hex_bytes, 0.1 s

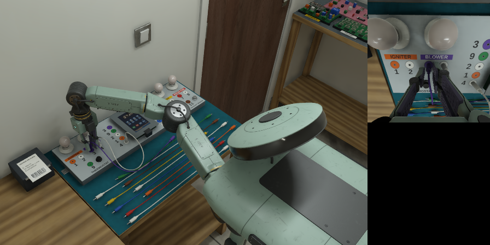R -314 1187 1060, 9 99 -9, 71 0 71, 18. Base. Camera 2112, 3 70 71, 100 -5 0

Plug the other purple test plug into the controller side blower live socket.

7F58007A5800800800C91800800800
